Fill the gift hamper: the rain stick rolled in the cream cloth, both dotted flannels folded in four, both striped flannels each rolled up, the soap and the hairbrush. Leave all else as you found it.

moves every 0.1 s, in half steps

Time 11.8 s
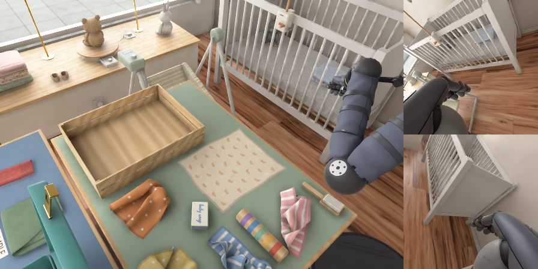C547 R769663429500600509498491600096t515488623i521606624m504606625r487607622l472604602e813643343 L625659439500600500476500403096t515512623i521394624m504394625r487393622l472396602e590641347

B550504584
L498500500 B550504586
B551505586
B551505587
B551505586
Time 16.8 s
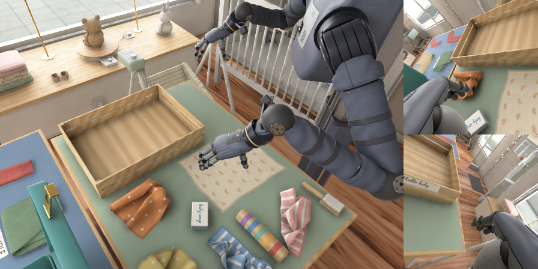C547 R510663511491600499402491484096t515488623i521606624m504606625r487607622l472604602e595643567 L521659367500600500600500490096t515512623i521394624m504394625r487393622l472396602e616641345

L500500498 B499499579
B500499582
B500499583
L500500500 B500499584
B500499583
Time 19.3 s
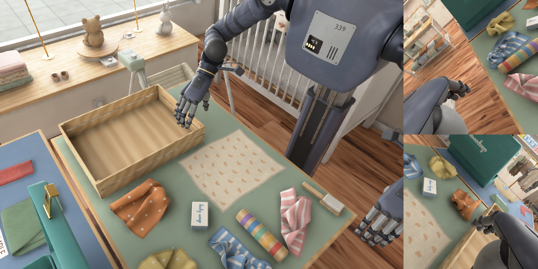C547 R498663421495600493444491418096t515488623i521606624m504606625r487607622l472604602e516642521 L606659329500600500576500565096t515509624i521398625m504397625r487397622l472398604e689642379

L424506508t500487501i500512501m500512500r500512500l501508504
L411510510t500494500i500505500m500505500r500505500l501507503
L407514511t500496500i500503500m500505500r500504500l500502501
L409520511t500491500i500504500m500502500l500503501
L413524512t500499500i500501500m500502500r500502500
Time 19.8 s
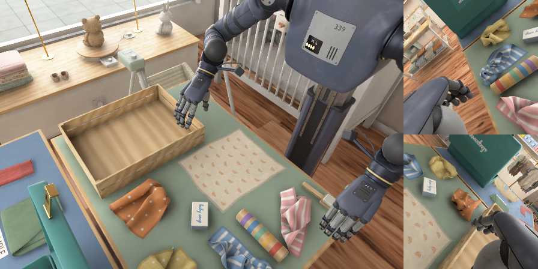C547 R498663421495600493444491418096t515488623i521606624m504606625r487607622l472604602e516642521 L586661331500600500576500565072t515496624i521410626m504409625r488408622l472407608e672649363

L417528511500502502500
L421530509
L425534510
L427536510
L432538509
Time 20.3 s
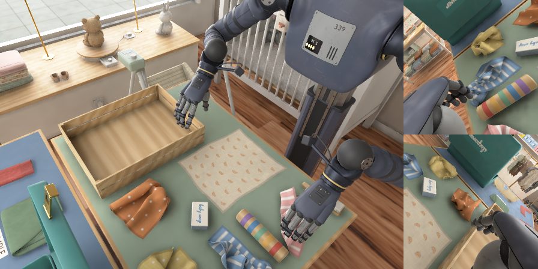C547 R498663421495600493444491418096t515488623i521606624m504606625r487607622l472604602e516642521 L563671334500600500576500565070t515496624i521411626m504410625r488410622l472409608e653656361

L436540508
L444544507
L452544506
L467540505
L477532502
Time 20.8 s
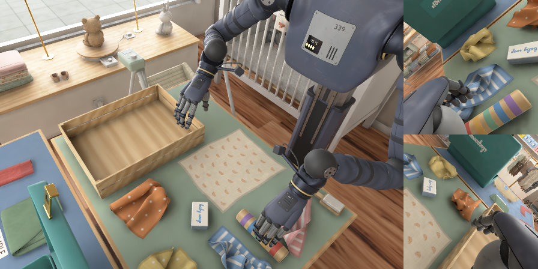C547 R498663421495600493444491418096t515488623i521606624m504606625r487607622l472604602e516642521 L549682335500600500576500565070t515496624i521411626m504410625r488410622l472409608e642659364

L489518502
L498506502
hold
hold
L500508500
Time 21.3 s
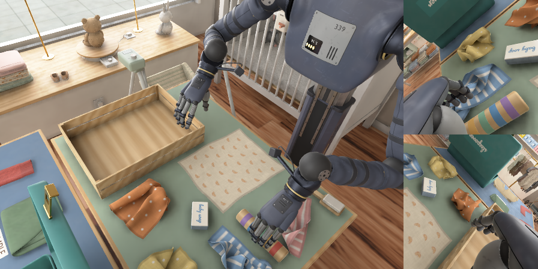C547 R498663421495600493444491418096t515488623i521606624m504606625r487607622l472604602e516642521 L547684336500600500576500565070t515496624i521411626m504410625r488410622l472409608e642660365

L500518500
L500530500
L500538500
L500542500
L500540500
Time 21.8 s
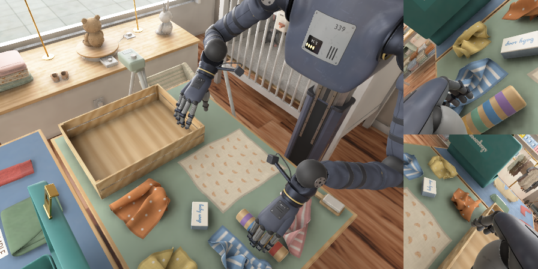C547 R498663421495600493444491418096t515488623i521606624m504606625r487607622l472604602e516642521 L547692335500600500576500565070t515496624i521411626m504410625r488410622l472409608e643661368

L500534500
L500524500
L500512500
hold
hold
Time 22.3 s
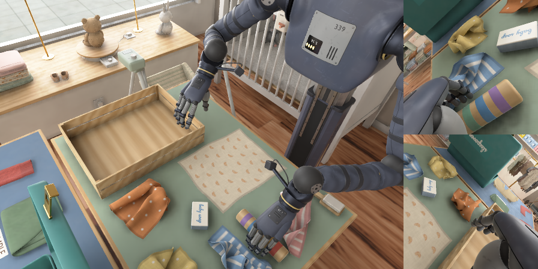C547 R498663421495600493444491418096t515488623i521606624m504606625r487607622l472604602e516642521 L547698335500600500576500565070t515496624i521411626m504410625r488410622l472409608e644661369

hold
Lt500495500i500504500m500505500r500505500l500508501
hold
Lt500495500i500504500m500505500r500505500l500506500
Lt500496500i500504500m500505500r500505500l500504500
Lt500496500i500504500m500505500r500505500l500505500
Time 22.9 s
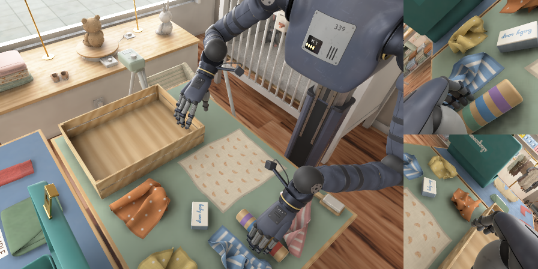C547 R498663421495600493444491418096t515488623i521606624m504606625r487607622l472604602e516642521 L547698335500600500576500565057t515489624i521417626m504417625r488417622l472419609e644661369

Lt500496500i500504500m500505500r500505500l500505500
Lt500496500i500505500m500505500r500505500l500505500
Lt500496500i500505500m500505500r500505500l500505500
Lt500496500i500505500m500505500r500505500l500505500
Lt500496500i500505500m500505500r500505500l500505500
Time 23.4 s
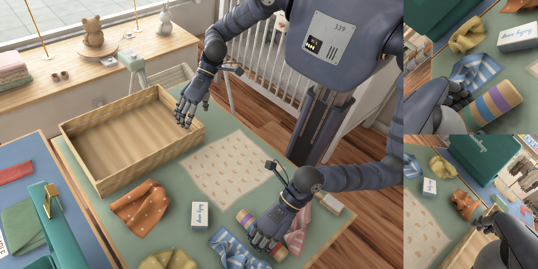C547 R498663421495600493444491418096t515488623i521606624m504606625r487607622l472604602e516642521 L547698335500600500576500565044t515484624i521424626m504425625r488425622l472427609e644661369

Lt500496500i500506500m500505500r500505500l500505500
Lt500496500i500506500m500505500r500505500l500505500
Lt499500500i500506500m500500499r500505500l500505500
Lt500495499i500502499m500501499r500505500l500501500
Lt501486498i500505499m500503499r500501500
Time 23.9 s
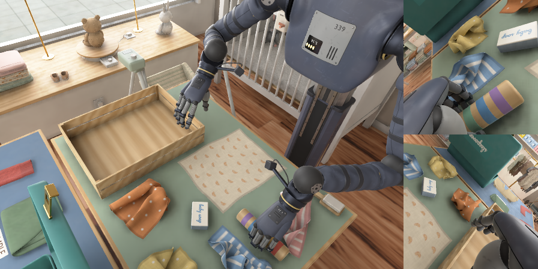C547 R498663421495600493444491418096t515488623i521606624m504606625r487607622l472604602e516642521 L547698335500600500576500565039t515483624i521429625m504428625r487430622l472433609e644661369

Lt501477495i500508498m500505499r500502499
Lt501478495i500510498r500503499
Lt501478495i500512497m500507498l500501500
Lt500479495
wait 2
R500496500 L500494500
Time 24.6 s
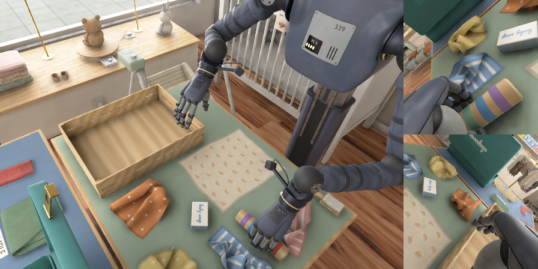C547 R498663421495600493444491418096t515488623i521606624m504606625r487607622l472604602e516642521 L547698335500600500576500565037t516481624i521429625m504429625r487430622l472433609e644661369

R500482500e500482500 L500482500e500484502
R500464500e500464500 L500464500e500466502
R500454500e500454500 L502454500e500456502
R502456500e500456500 L502456500e500456500
R500466500e504462503 L500464500e500460500
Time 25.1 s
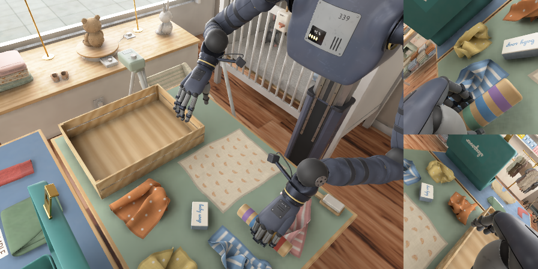C547 R498654421495600493444491418096t515488623i521606624m504606625r487607622l472604602e515634521 L547689335500600500576500565037t516481624i521429625m504429625r487430622l472433609e644653369

R500482500e504476503 L500480500e500476500
hold
hold
hold
hold
hold
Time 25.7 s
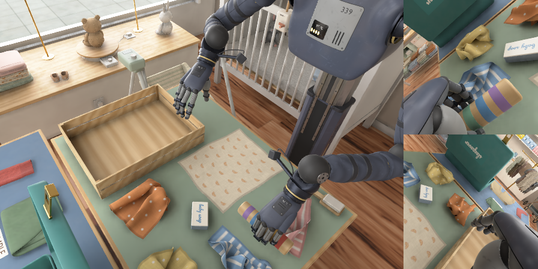C547 R498652421495600493444491418096t515488623i521606624m504606625r487607622l472604602e516631521 L547687335500600500576500565037t516481624i521429625m504429625r487430622l472433609e644650369

Ri499500500m500490500r500497501 Lt499479495
Ri497500500m500466493r500476499l501488505
Ri495500500m501445471r501442481l504457504
Ri495500500m502452457r502441455l507438480
Rm502474462r503464450l505451456
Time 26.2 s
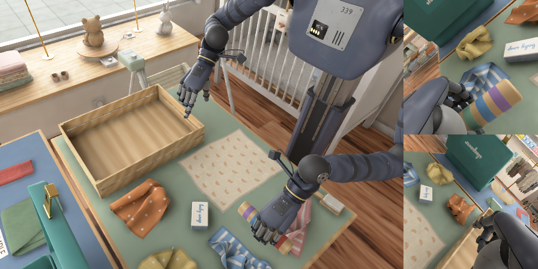C547 R498652421495600493444491418073t515488623i516605624m505547590r489543590l478547595e516631521 L547687335500600500576500565037t516481624i521429625m504429625r487430622l472433609e644650369

Rr501490469l503479458
Rm500498493r501499490
Rm500500495r500500498
Rr500500498l501500498
Rr500500498l501500498
Rr500500498
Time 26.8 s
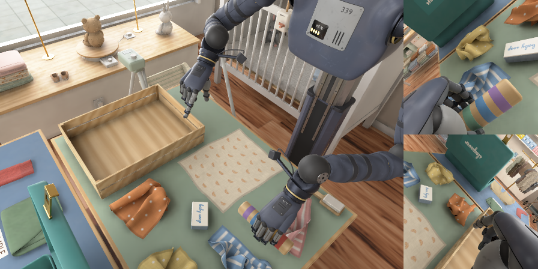C547 R498652421495600493444491418072t515488623i515605624m506544574r490540569l479538561e516631521 L547687335500600500576500565037t516481624i521429625m504429625r487430622l472433609e644650369

Rr500500498
Rr500500498l500501499
hold
hold
Rr500501499
Lt498479495r501504499
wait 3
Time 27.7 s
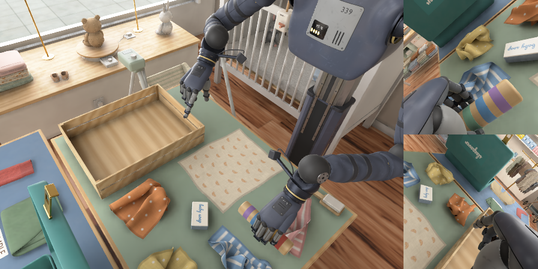C547 R498652421495600493444491418072t515488623i515605624m506544574r490540566l479539560e516631521 L547687335500600500576500565037t515481624i521429625m504429625r488430622l472433609e644650369

hold
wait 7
L498496514
L493494529500502500500
L490494547
L488492561500502500500
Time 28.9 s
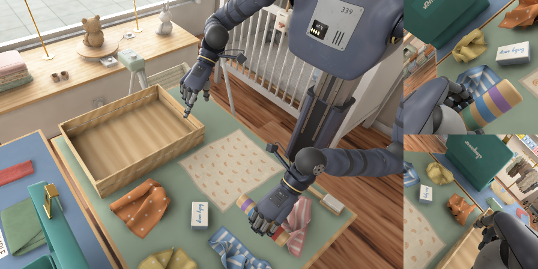C547 R498652421495600493444491418072t515488623i515605624m506544574r490540566l479539560e516631521 L546686342500600500577500564037t515481624i521429625m504429625r488430622l472433609e643651372

L486492573500504500500
L485492579500504500500
L485496581500504498500
L484496583502504498500e486508534
L486498583502504500500e490504514
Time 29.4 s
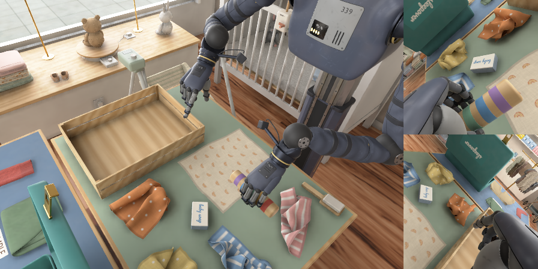C547 R498652421495600493444491418072t515488623i515605624m506544574r490540566l479539560e516631521 L541684364500600500579499561037t515481624i521429625m504429625r488430622l472433609e640654382

L486500583500504500500e491502507
L487502589500504500500e486502500
L486504597e480500499
L487508601500504500500t500479496i499511498l501501500e476502508
L487512603e477506531
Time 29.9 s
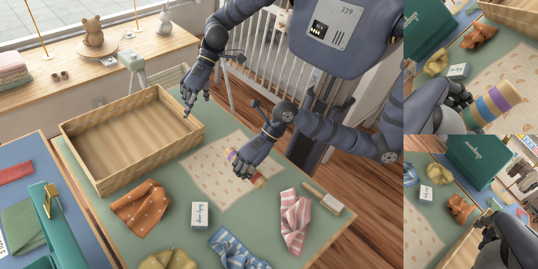C547 R498652421495600493444491418072t515488623i515605624m506544574r490540566l479539560e516631521 L538686388500600500581500558037t515481624i521429625m504429625r488430622l472433609e636654383

L488516595502504500500
L493518582
L495520558
L496520536500502500500
L497524516
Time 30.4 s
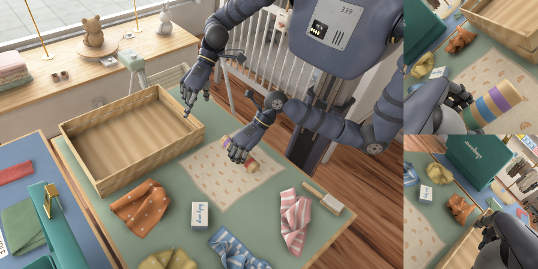C547 R498652421495600493444491418072t515488623i515605624m506544574r490540566l479539560e516631521 L536691405500600500582500557037t515481625i520429626m504429625r488430622l473433609e632655393

L501528504l499501500
L502526498
L500520498
L500510500
hold
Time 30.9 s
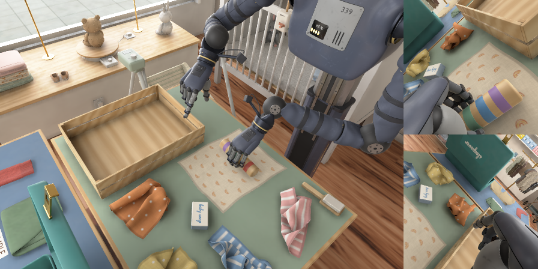C547 R498652421495600493444491418072t515488623i515605624m506544574r490540566l479539560e516631521 L536696405500600500582500557037t515481625i520429626m504429625r488430622l472433609e633655393

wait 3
L500502500
L500504500
L500504500
L500504500
L500504500
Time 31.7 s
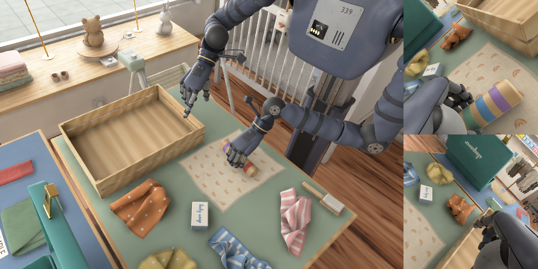C547 R498652421495600493444491418072t515488623i515605624m506544574r490540566l479539560e516631521 L536697405500600500582500557037t515481625i520429626m504429625r488430622l472433609e633655393

L500504500
L500504500
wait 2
Lt500485497i500507498m501505499r500502499l500499500
Lt500496500i500502500m500501500r500501500l500499500
Lt500501500i500499500m500499500r500499500
L502502500t500502500i500498500m500498500r500498500l500498500
